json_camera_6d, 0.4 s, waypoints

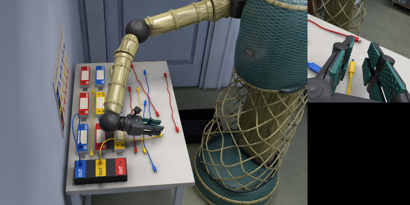R 13 112 1583, 84 13 52, 32 65 -69, 26. Camera 1219, 4 -73 -68
{"arm": {"position": [0.013, 0.112, 1.583], "rotation": [0.431, -0.746, -0.508, 0.319, 0.652, -0.688], "gripper": 0.026}}

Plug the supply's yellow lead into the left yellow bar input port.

{"arm": {"position": [0.015, 0.118, 1.595], "rotation": [0.424, -0.746, -0.514, 0.323, 0.654, -0.684], "gripper": 0.026}}
